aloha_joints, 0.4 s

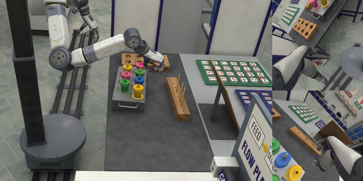R joints -5 42 27 104 47 -72 -6, 478 -521 211, 8 -2 -100, 99 -7 8, 7, tips 18 31 107, 18 63 108, 6 44 74, -10 40 66, -21 39 59. L joints 14 36 -61 139 18 -95 37, 266 83 130, -23 18 -96, -78 55 29, 96, tips 15 12 123, 21 -106 124, 4 -106 125, -13 -107 122, -28 -104 102. Torso joints 849. Base. Camera -28 -1654 953, 29 77 -57, 95 -30 7
[0.246, 0.629, -1.065, 2.422, 0.316, -1.649, 0.644, 1.00, 0.015, 0.012, 0.123, 0.021, -0.106, 0.124, 0.004, -0.106, 0.125, -0.013, -0.107, 0.122, -0.028, -0.104, 0.102, -0.087, 0.726, 0.474, 1.824, 0.821, -1.260, -0.113, 0.07, 0.018, 0.031, 0.107, 0.018, 0.063, 0.108, 0.006, 0.044, 0.074, -0.010, 0.040, 0.066, -0.021, 0.039, 0.059, 0.849, 0.000, 0.000, 0.000]

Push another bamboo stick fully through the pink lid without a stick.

[0.245, 0.630, -1.065, 2.421, 0.317, -1.647, 0.644, 1.00, 0.015, 0.012, 0.123, 0.021, -0.106, 0.124, 0.004, -0.106, 0.125, -0.013, -0.107, 0.122, -0.028, -0.104, 0.102, 0.255, 0.750, 0.274, 1.421, 0.727, -1.162, -0.128, 0.07, 0.018, 0.031, 0.106, 0.018, 0.062, 0.108, 0.006, 0.044, 0.074, -0.010, 0.040, 0.065, -0.021, 0.040, 0.060, 0.849, 0.000, 0.000, 0.000]
